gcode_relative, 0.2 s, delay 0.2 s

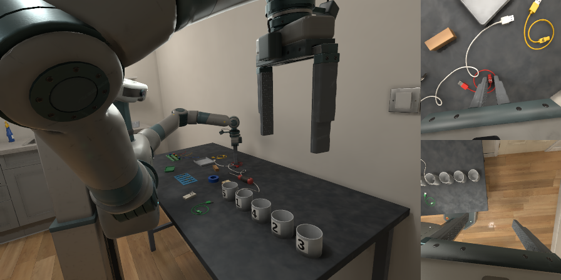R 359 -483 401, 0 0 -100, 0 -100 0, 128. L 655 473 15, 0 1 -100, 39 92 1, 20. Base. Camera 133 -793 488, 27 94 -23, 95 -29 -8

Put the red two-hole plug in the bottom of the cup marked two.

T2 G91 G1 X0.0 Y0.0 Z0.0 A0.2 B0.1 C-0.1 S0.0
